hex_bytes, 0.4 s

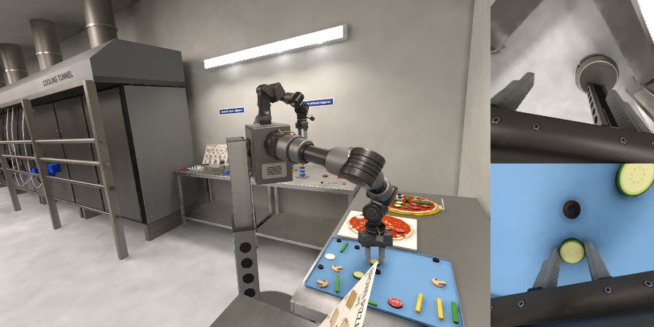R 455 606 887, 0 100 0, -100 0 7, 37. L 387 213 1763, 0 100 0, 10 0 -100, 110. Base. Camera 624, -2 20 98, 100 8 0

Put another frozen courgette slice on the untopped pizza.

7437E16137FE7FE79CAEA800800800800800800000800800800
